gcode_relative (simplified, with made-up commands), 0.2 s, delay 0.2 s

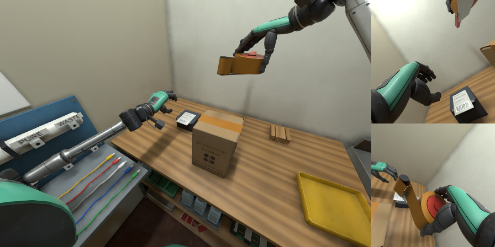R 637 -56 417, 14 22 -97, 63 73 26, 96, tips 15 -11 123, 21 109 123, 5 106 126, -12 105 122, -28 101 104. L 592 235 223, 74 -19 -65, -62 17 -76, 40, tips 15 -19 124, 21 -74 125, 4 -75 125, -12 -75 122, -28 -77 109. Base. Head 16 35. Camera 114 25 522, 75 23 -63, 28 -96 -2

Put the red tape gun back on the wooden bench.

T1 G91 G1 X0.9 Y0.4 Z-18.1 A0.0 B0.0 C0.0 S89.1
T2 G91 G1 X0.8 Y-0.1 Z-17.3 A0.0 B0.0 C0.0 S39.8
